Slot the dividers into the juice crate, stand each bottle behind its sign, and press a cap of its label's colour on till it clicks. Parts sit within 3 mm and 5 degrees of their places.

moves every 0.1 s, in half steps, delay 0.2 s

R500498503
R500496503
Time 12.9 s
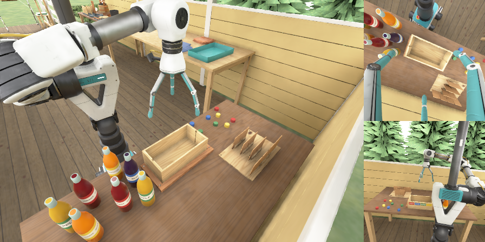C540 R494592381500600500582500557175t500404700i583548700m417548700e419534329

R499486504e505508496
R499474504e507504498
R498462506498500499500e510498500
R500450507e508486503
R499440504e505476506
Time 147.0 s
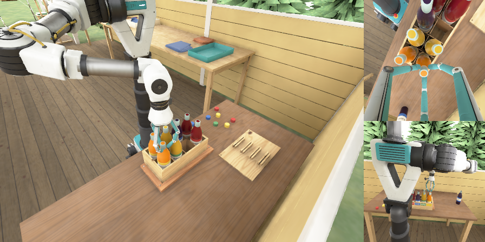C540 R483630364500600500567500426028t500479698i517510699m482510699e394538366

Rt500498500i502501500m498501500
Rt500501500
Rt500502500
hold
R499494504
R499480504
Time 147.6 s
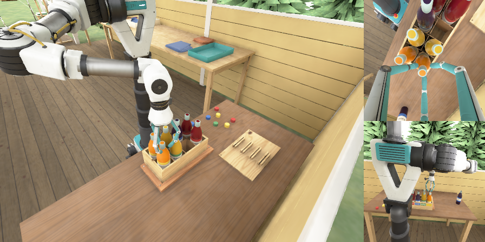C540 R483630364500600500567500426037t500475699i522512699m478512699e394538366

R500458503
R500442500
R497438498
R485446484
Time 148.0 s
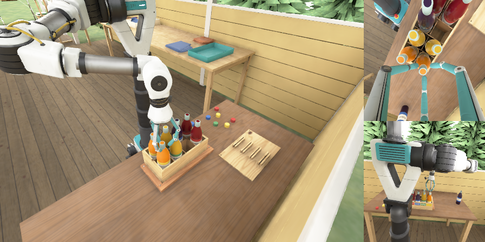C540 R483625364500600500567500426037t500475699i522512699m478512699e393535366

R465462460
R445472433e449478505
R429478411
R417480397
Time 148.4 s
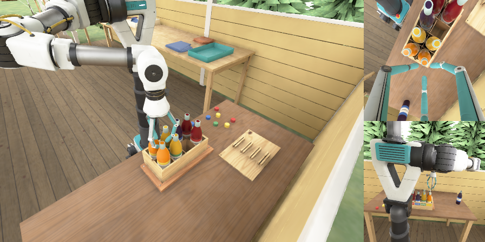C540 R480618360500600500567500426037t500475699i522512699m478512699e390533366

R413480389
R411482388
R410482387e455490511
R408484388e460488510
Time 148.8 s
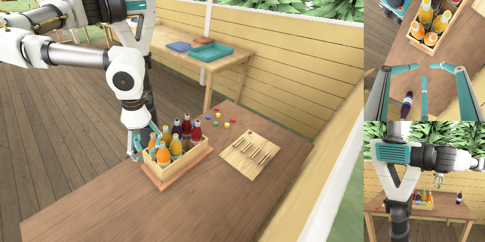C540 R465615340501600500567500426037t500475699i522512699m478512699e378530368

R410486387e472492507
R410492389e478496506
R411494388e490500503
R410498387e501502498
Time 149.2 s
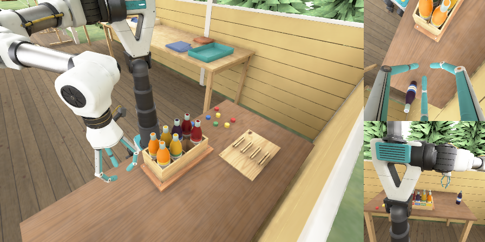C540 R450613321500600500567500426037t500475699i522512699m478512699e372528370

R408504388e510506497
R410510389e523510492
R411514388e537514490
R413522392e551518488
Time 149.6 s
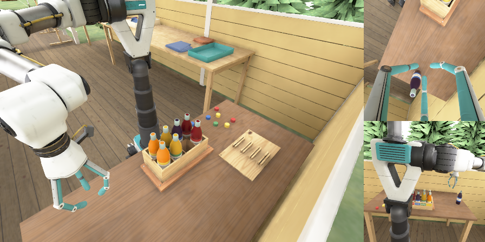C540 R435614302500600501567500426037t500475699i522512699m478512699e373528369

R416526394e572524486
R426528408e589528483
R442528430
R462524457
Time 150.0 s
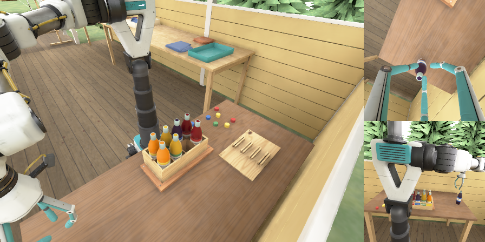C540 R421619283501600501567500426037t500475699i522512699m478512699e383531367

hold
hold
hold
hold
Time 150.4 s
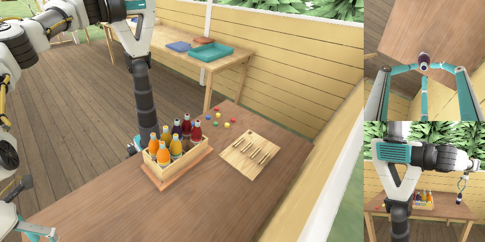C540 R416622277501600500567500426037t500475699i522512699m478512699e391534366

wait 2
R500496507
R498496509
R499496512
hold
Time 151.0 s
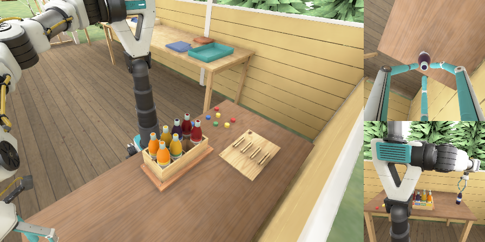C540 R416622277500600500567500426037t500475699i522512699m478512699e390534366

hold
hold
hold
R501508506
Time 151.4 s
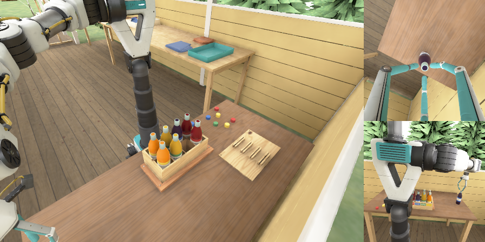C540 R416622278500600500567500426037t500475699i522512699m478512699e389534366

R501522506
R501534506
R501536506
R502534507
R501528508
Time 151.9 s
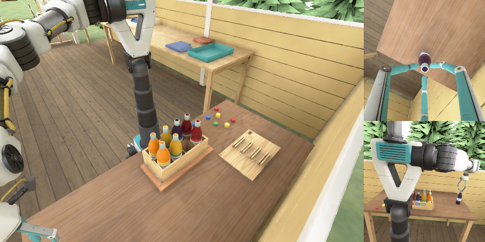C540 R416626277500600500567500426037t500475699i522512699m478512699e392537366

R500518507
hold
hold
hold
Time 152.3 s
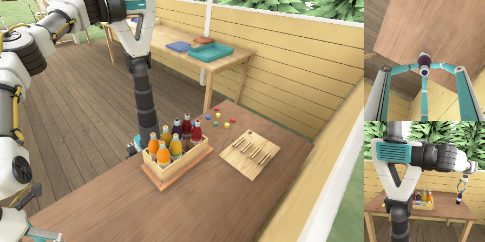C540 R416631277500600500567500426037t500475699i522512699m478512699e394539367

hold
Rt500505500i495497500m504498500
Rt500510500i490495500m509495500
Rt500507500i495497500m505497500
Rt500504499i494496498m506496498
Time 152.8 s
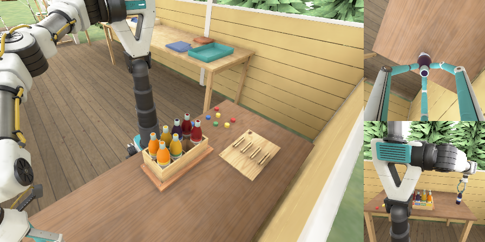C540 R416632277500600500567500426031t500478699i519511699m480511699e394539367

Rt500509497i487492495m512493496
Ri488493495m511494496
R500486510t500510497i486493495m511494496
R502470511t500510497i485492495m512493496
R509454519
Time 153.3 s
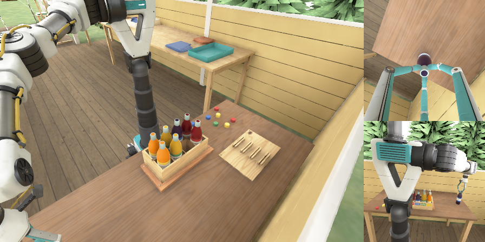C540 R416632277500600500567500426018t500484699i514508699m487508698e394539367

R524438535t500512496i484490494m515492494
R540422557t500514495i482489492m518491493e432458505
R556412576t500515495i480488491m520489492e431456506
R568408587e442454507
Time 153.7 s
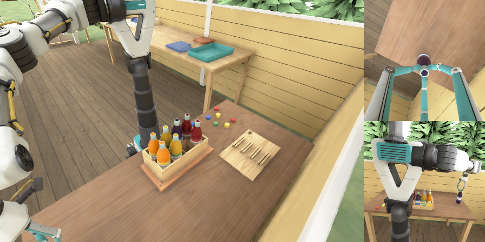C540 R419624281500600500567500426018t500484698i513508699m487507698e384535367

R573410593e453462510
R576410596e468466506
R577412598e476470505
R576412596e486472502
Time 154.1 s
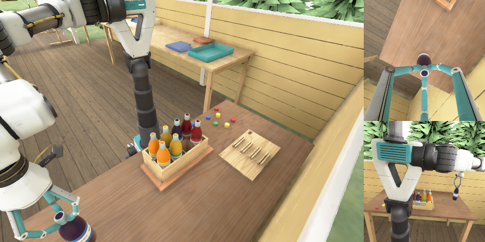C540 R431611295500600499567500426018t500484698i513508699m487507698e374527369

R577416598e493474502
R577418598e504476498
R578420600e510476497
R581424599e518472496
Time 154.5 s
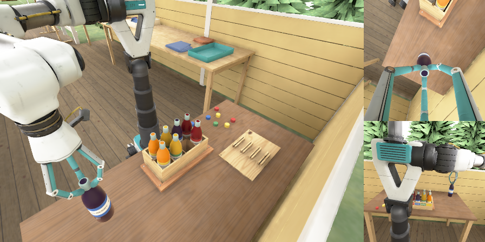C540 R443598310500600499567499426018t500484698i513508699m487507698e372523370

R583428600e524470495
R583434603
R584436606
R585440607
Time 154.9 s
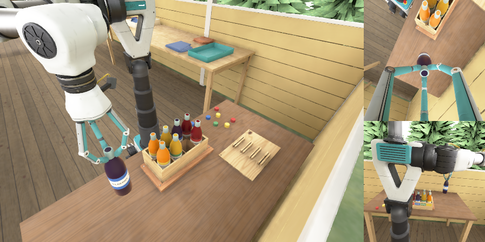C540 R457587326500600499567499426018t500484698i513508699m487507698e375518369

R587444608
R587448608e553472492
R588452609
R588456609
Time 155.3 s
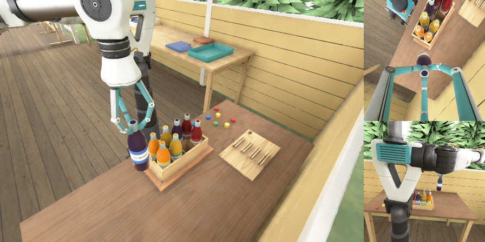C540 R471578343500600499567499426018t500484698i513508699m487507698e383514368

R590462611
R589468612
R590474613e584478500
R590482613e585480503
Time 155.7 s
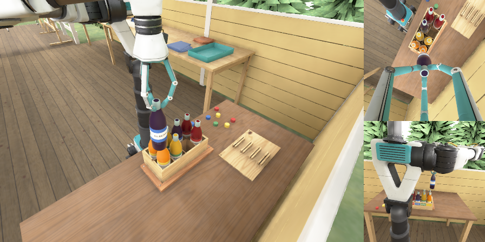C540 R486572361500600499567500426018t500484698i513508699m487507698e395510367

R590494611e588486505
R581514599e580496506
R566534583
R547560561
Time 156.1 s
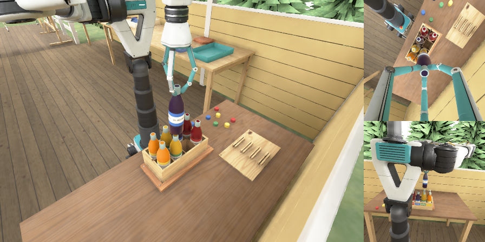C540 R500572379500600499567500426018t500484698i513508699m487507698e410507367

R529586541
R517608527i480487491m520489491
R511620518
R508612513e508562496
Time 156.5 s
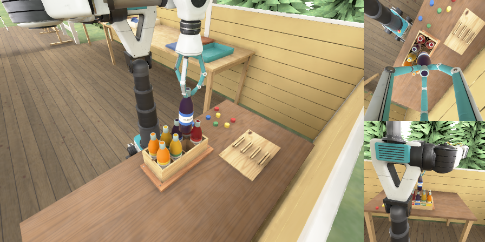C540 R507585386500600500567500426017t500484698i513508699m487507698e417513367

R505592511e508548499
R502562507e501534498
Re500520500
hold
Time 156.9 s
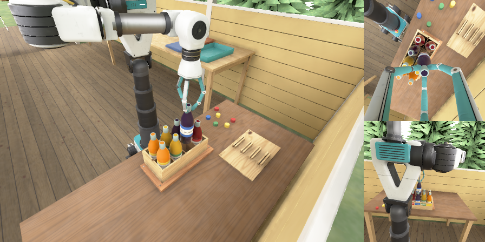C540 R508602388500600500567500426017t500484698i513508699m487507698e419522367

R499500504
R501496506
hold
hold
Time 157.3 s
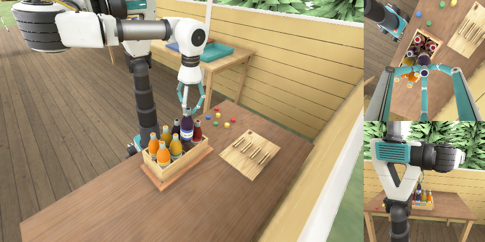C540 R508604388500600500567500426017t500484698i513507699m487507698e419523367

hold
R502494501
hold
R502494501
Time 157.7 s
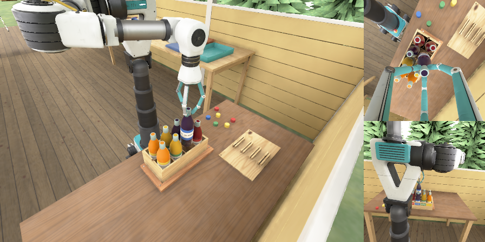C540 R508604388500600500567500426017t500484698i513507699m487507698e419523367

hold
hold
R500498500
R501506496
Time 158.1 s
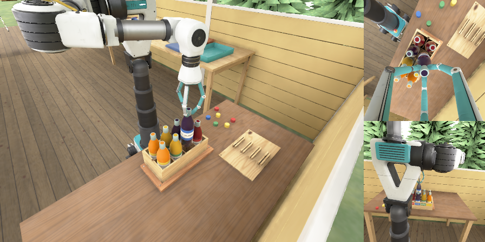C540 R508604388500600500567500426017t500484698i513507699m487507698e419523367

R501528496
R501550498
R500572503
R500584503e503546502
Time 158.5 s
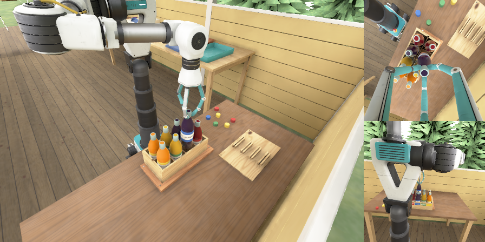C540 R508609387500600500567500426017t500484698i513507699m487507698e419525367

R499584504e505546504
R499576504e505538504
R499560504
R500544503
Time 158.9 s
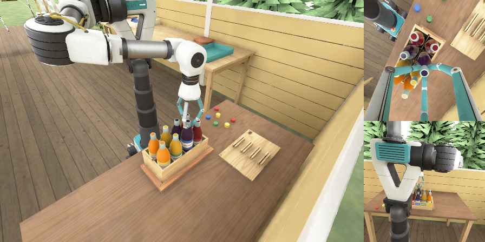C540 R508623387500600500567500426017t500484698i513507699m487507698e420533368

R499526504
R500510503
hold
hold
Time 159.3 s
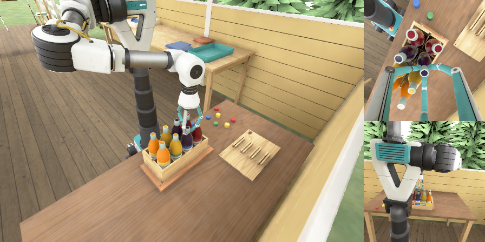C540 R508630387500600500567500426017t500484698i513507699m487507698e421536368

hold
R502498504t500507498i490494496m510494496
Rt500501500i500500501m500500501
Rt500499500i501500500m499501500
